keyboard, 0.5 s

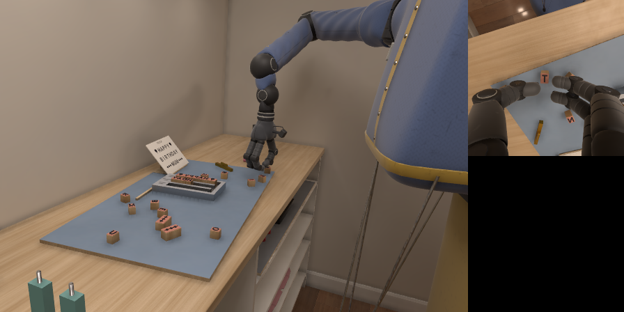R 119 392 1219, -1 100 0, -66 -1 -75, 18, tips 0 -21 159, 15 19 160, -15 19 161. Base. Camera 455, 1 28 96, 100 -5 0

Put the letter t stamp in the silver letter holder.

> d4 f26 s1 q1
